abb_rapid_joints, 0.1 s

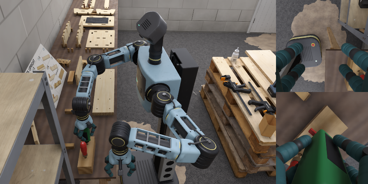R joints 83 -9 -91 69 -96 87 41, 427 128 153, 0 0 -100, -80 -59 0, 30, tips 19 -23 131, 19 24 131, -19 23 131, -19 -24 131. L joints 92 111 -75 129 -80 103 11, 289 436 280, 0 0 -100, 99 -14 0, 54, tips 19 35 131, 19 -35 131, -19 -35 131, -19 35 131. Torso joints 734. Base. Camera 356 924 1105, -18 -74 -65, -98 20 5
T_ROB_R: MoveAbsJ [83.4,-9.0,-91.3,68.7,-96.0,87.4,41.4], vmax, fine, tool0;
T_ROB_R: g_MoveTo 30.1;
T_ROB_R: Set_thumb [18.6,-22.8,131.4];
T_ROB_R: Set_index [18.6,23.5,131.4];
T_ROB_R: Set_middle [-18.6,23.4,131.4];
T_ROB_R: Set_ring [-18.6,-23.6,131.4];
T_ROB_L: MoveAbsJ [91.8,110.9,-75.1,128.6,-80.1,103.0,10.8], vmax, fine, tool0;
T_ROB_L: g_MoveTo 54.3;
T_ROB_L: Set_thumb [18.6,35.4,131.4];
T_ROB_L: Set_index [18.6,-35.1,131.3];
T_ROB_L: Set_middle [-18.6,-35.1,131.4];
T_ROB_L: Set_ring [-18.6,35.4,131.3];
Set_torso [734.1];
Set_base [0.0,0.0,0.0];

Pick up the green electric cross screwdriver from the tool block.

T_ROB_R: g_MoveTo 17.7;
T_ROB_R: Set_thumb [18.6,-17.1,130.5];
T_ROB_R: Set_index [18.6,14.2,130.1];
T_ROB_R: Set_middle [-18.6,13.8,130.1];
T_ROB_R: Set_ring [-18.6,-14.0,130.0];
T_ROB_L: g_MoveTo 54.6;
T_ROB_L: Set_thumb [18.6,35.5,131.7];
T_ROB_L: Set_index [18.6,-35.4,131.3];
T_ROB_L: Set_middle [-18.6,-35.8,131.6];
T_ROB_L: Set_ring [-18.6,35.7,131.3];
Set_base [0.0,0.1,0.0];
